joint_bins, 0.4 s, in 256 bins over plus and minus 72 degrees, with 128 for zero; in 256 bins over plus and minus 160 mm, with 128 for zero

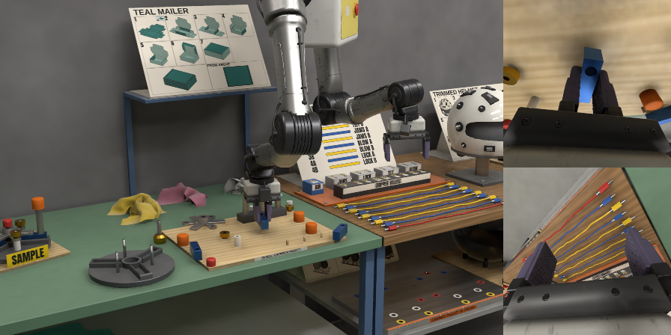R joints -3 -2 -139 106 3 -110 35, -253 0 222, -4 -4 -100, 96 26 -5, 94. L joints -16 29 -53 106 3 -73 -4, 127 139 54, 0 0 -100, -88 -48 0, 19. Torso joints 604. Base. Camera -420 1914 672, 30 -92 -25, -95 -30 -2

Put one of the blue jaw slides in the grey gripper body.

128 128 128 128 128 128 128 255 135 143 131 140 144 124 114 0 128 128 128 128
